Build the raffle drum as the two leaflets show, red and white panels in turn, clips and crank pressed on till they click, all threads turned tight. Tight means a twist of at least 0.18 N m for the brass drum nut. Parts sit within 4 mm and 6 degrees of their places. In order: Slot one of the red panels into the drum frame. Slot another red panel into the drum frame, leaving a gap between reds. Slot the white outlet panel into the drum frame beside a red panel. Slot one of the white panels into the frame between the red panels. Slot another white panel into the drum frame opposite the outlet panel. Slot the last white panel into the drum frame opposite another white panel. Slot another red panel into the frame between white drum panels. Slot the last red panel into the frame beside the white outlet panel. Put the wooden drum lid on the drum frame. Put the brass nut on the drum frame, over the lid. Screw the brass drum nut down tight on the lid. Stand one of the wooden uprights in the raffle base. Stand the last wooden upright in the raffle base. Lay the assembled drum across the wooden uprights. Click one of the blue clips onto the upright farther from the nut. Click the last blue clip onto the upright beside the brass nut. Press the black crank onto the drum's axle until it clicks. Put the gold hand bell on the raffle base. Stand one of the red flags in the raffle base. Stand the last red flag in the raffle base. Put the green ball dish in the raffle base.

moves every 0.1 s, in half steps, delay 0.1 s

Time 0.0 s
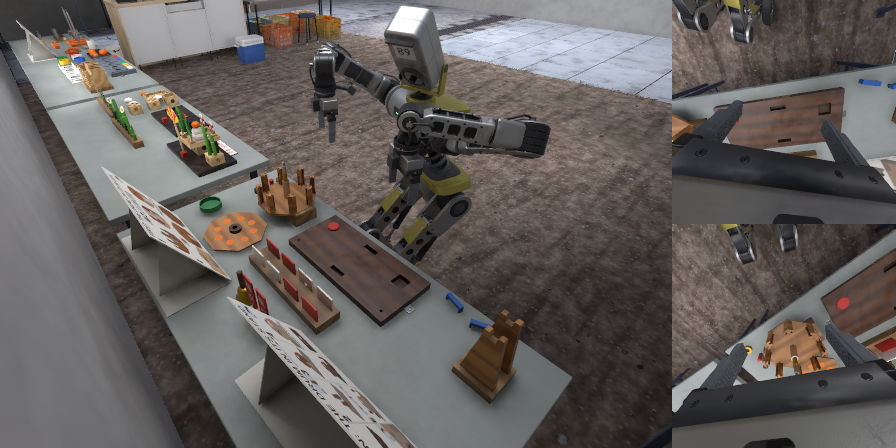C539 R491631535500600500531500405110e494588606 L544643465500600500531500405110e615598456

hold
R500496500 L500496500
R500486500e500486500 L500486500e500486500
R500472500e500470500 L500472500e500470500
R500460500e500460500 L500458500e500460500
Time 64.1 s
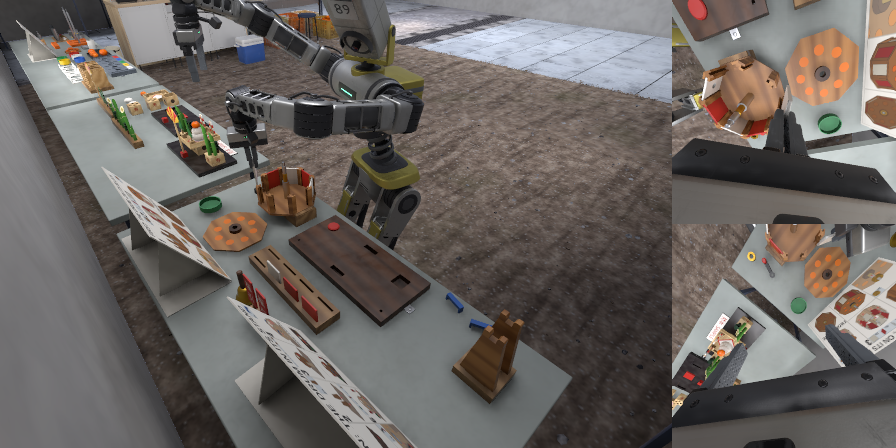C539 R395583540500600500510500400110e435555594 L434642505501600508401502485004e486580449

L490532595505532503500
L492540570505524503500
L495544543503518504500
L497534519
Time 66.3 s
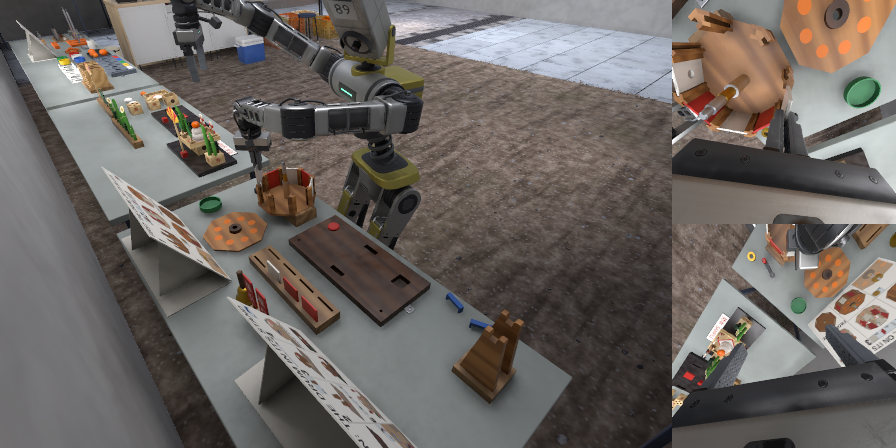C539 R395583540500600500510500400110e435555593 L431657524500600507400499508004e476589465

L499508504492500499500
L501506504
hold
hold
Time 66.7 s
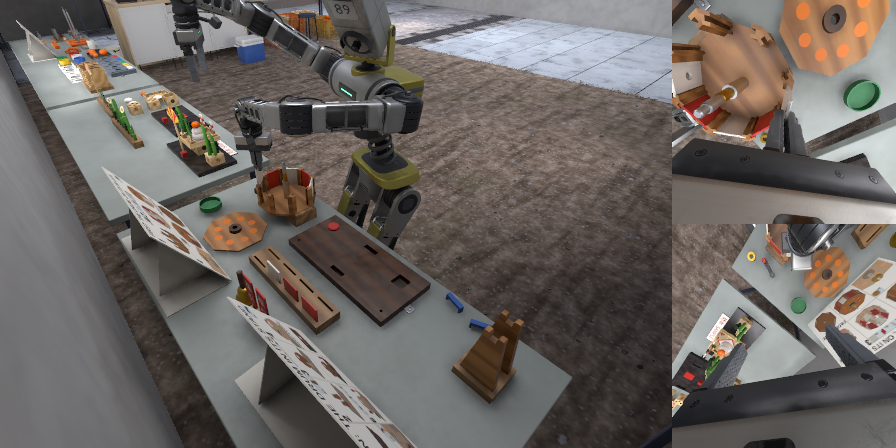C539 R395583540500600500510500400110e435555593 L431658525500600501400500508004e475589469

L500512500
L500526500
L500536500
L500540500
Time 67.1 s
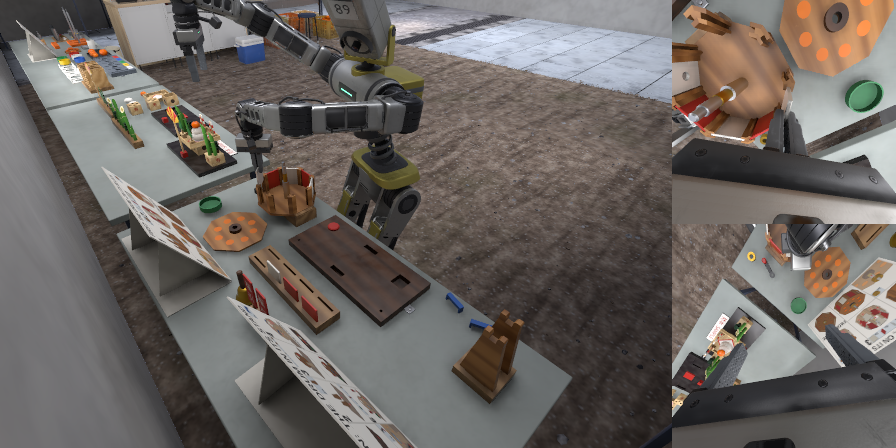C539 R395583540500600500510500400110e435555593 L431661525500600501400500509004e474590469

L500542500
L500540500
L500532500
L500526500
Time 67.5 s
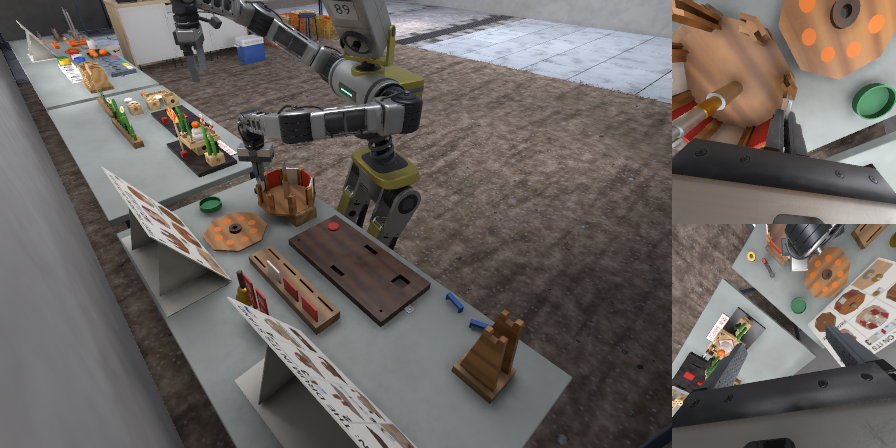C539 R395583540500600500510500400110e435555593 L431669525500600501400500508004e474595470

L500516500
L500508500
hold
L500502500
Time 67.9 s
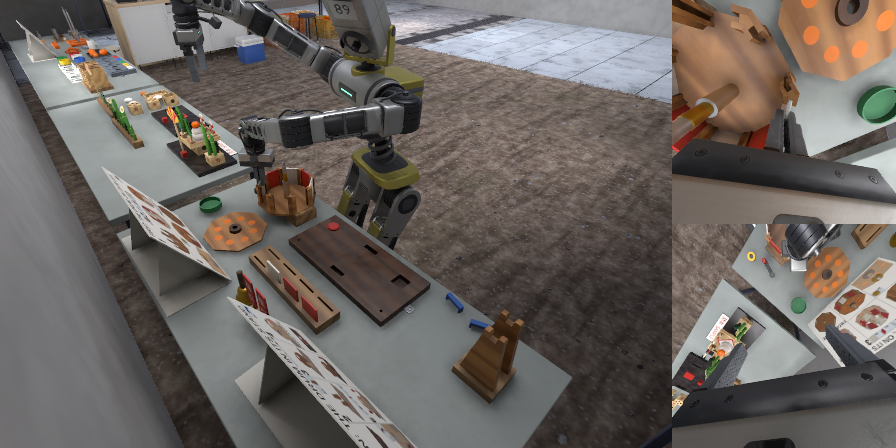C539 R395583540500600500510500400110e435555594 L431673525500600501400500509004e474598470

hold
hold
L500500500500500500522
hold
hold
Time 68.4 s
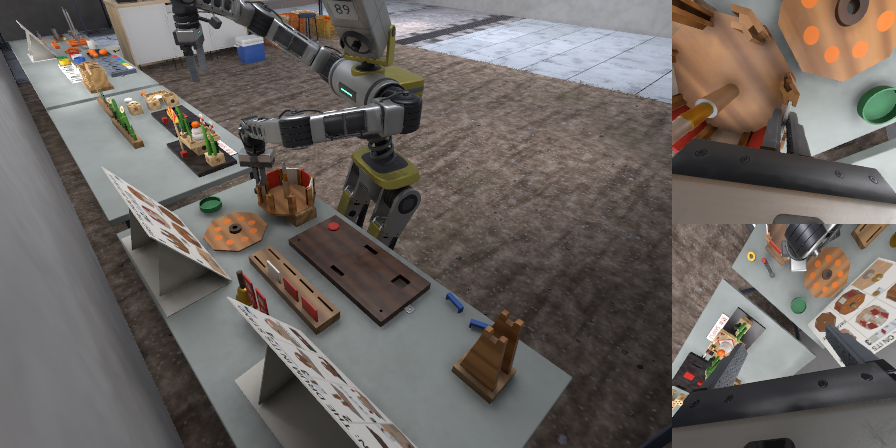C539 R395583540500600500510500400110e435555594 L431673525500600501400500508024e474598470

hold
L500488498e500484498
L501468494500498500500
L504450477500492500500
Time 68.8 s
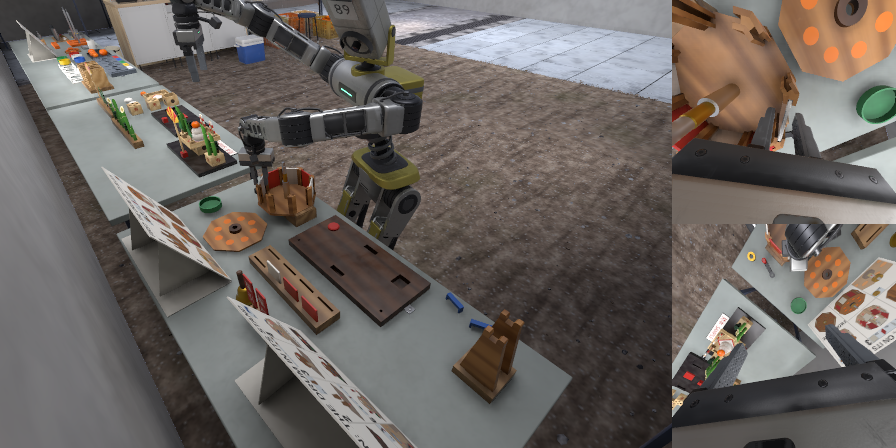C539 R395583540500600500510500400110e435555593 L431672525500600501400500508026e474597470

L511440456500486500500
L516442430500482500503
L521454409500478500500
L522468395500476500500e549472417
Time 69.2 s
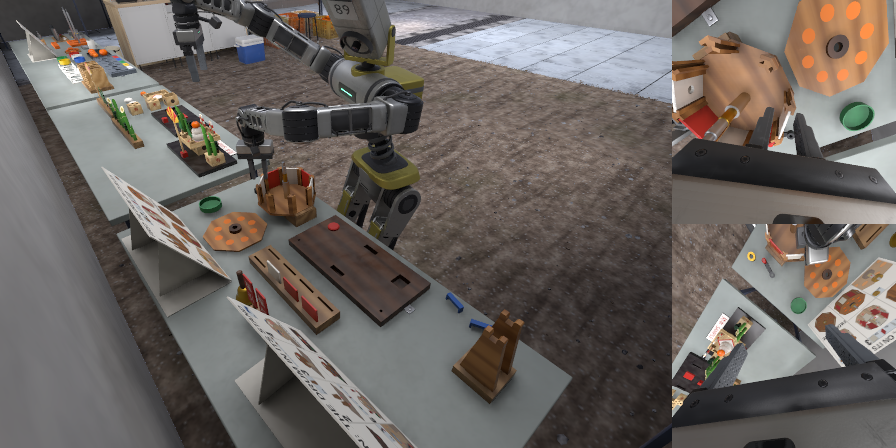C539 R395583540500600500510500400110e435555593 L434660514499600501400499497029e478589461

L523480388500476498500e555474419
L525488388500476498500
L525494388500476498500
L525498386500476500500
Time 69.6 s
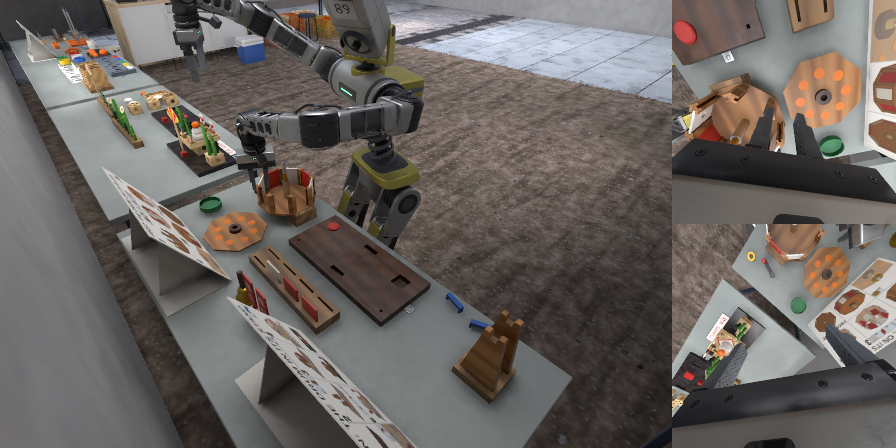C539 R395583540500600500510500400110e435555594 L440655490500600501402500479029e490584443

L525502386500476500500
L525506388498476498500e564500450
L525510388498476498500e566500456
L525514388500476500500e564506461
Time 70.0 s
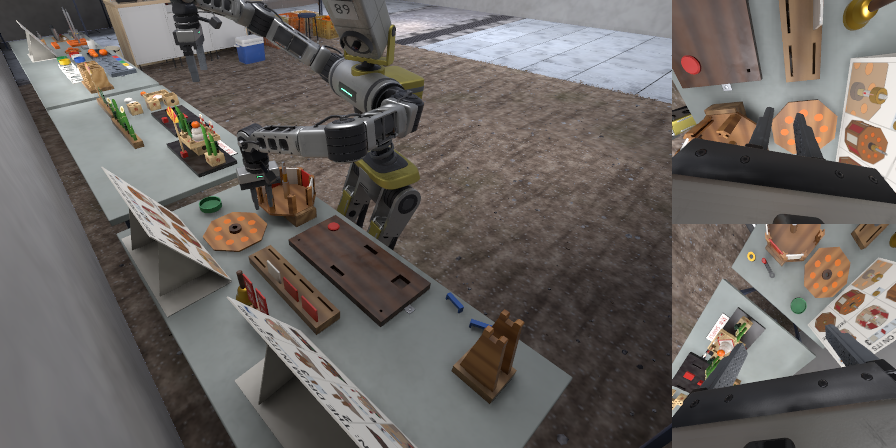C539 R395583540500600500510500400110e435555594 L445656465500600500408500462029e504585430

L525520388500476500500e557510468
L524530392500476500500
L521540399500476500500
L520552415498478498500
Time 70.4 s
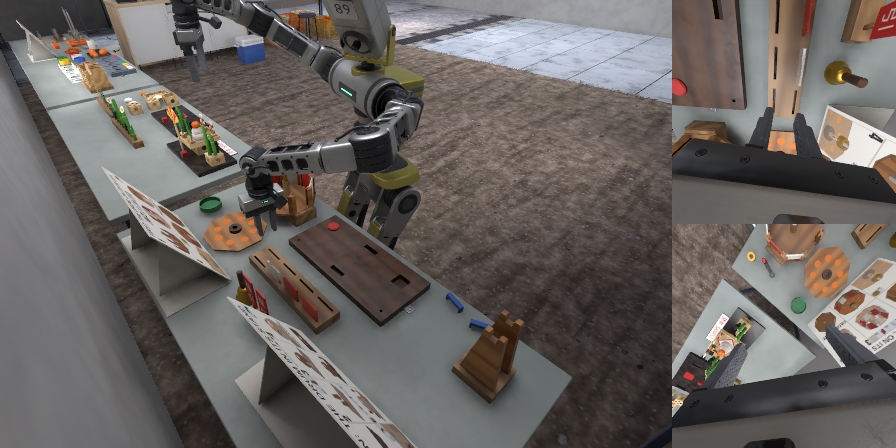C539 R395583540500600500510500400110e435555594 L451661442499600501416500446029e518587423

L513558437498482498500
L508552462498488500500
L503536481
L501520494500498500500
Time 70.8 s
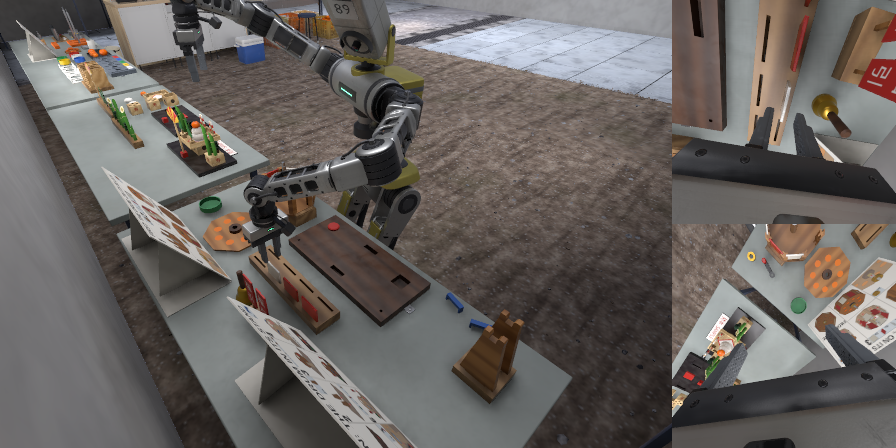C539 R395583540500600500510500400110e435555594 L454673430500600500423500436029e522593421

hold
hold
hold
hold
hold
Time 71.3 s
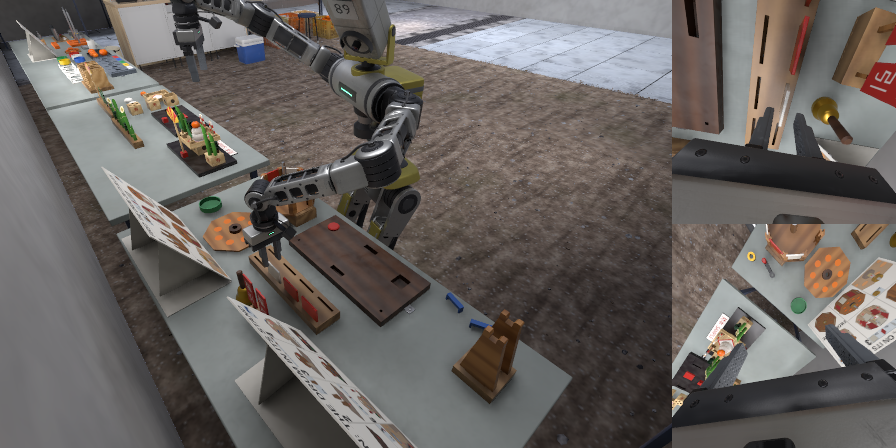C539 R395583540500600500510500400110e435555594 L454674429500600500423500436029e521594421

L500518502
L500536502
L500542502e489512504
L498536500
